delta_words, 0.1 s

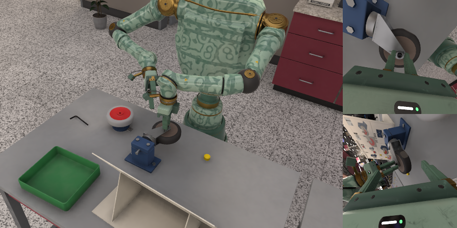R -35 812 1069, 16 48 -86, -9 88 47, 110. L 26 839 950, 0 100 -1, 30 1 95, 22. Base. Camera 966, 4 64 77, 100 -6 0

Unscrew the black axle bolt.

R right 0 L right 0 cw 1 B500500500
